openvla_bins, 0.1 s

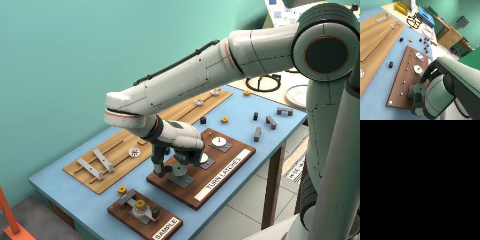R -4 133 1004, 5 82 57, 83 -35 44, 20, tips 24 38 155, 24 94 157, 9 63 91, -14 60 82, -31 58 74. Base. Camera 736, -4 -82 -57

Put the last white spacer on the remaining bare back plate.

128 128 128 128 128 128 9 128 128 128 128 128 128 128 128 128 128 128 128 128 128 128 128 128 128
